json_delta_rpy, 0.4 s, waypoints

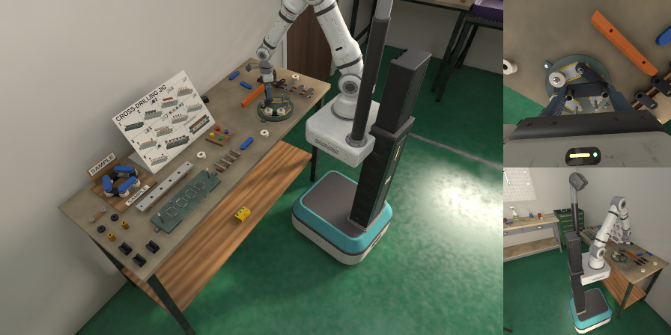R 458 123 101, 1 0 -100, 78 -63 0, 77. Base. Camera -546 1135 1136, 51 -43 -75, -71 -70 -8

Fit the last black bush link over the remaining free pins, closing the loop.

{"arm": {"position": {"x": -62.7, "y": -57.4, "z": -6.0}, "rotation": {"roll": 0.1, "pitch": 0.4, "yaw": 16.4}, "grip": 0.62}, "base": {"forward": -0.1, "left": 0.0, "turn_left": 0.0}}
